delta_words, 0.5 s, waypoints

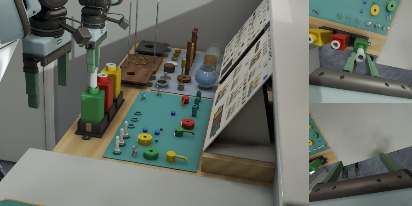R -187 409 894, 0 100 0, -30 0 -95, 110. L -144 512 1305, 0 100 0, -20 0 -98, 31. Base. Camera 717, 3 43 90, 100 -6 0

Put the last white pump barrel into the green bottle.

R right 0 L down 6 tipaway 0 close 10 B500500500
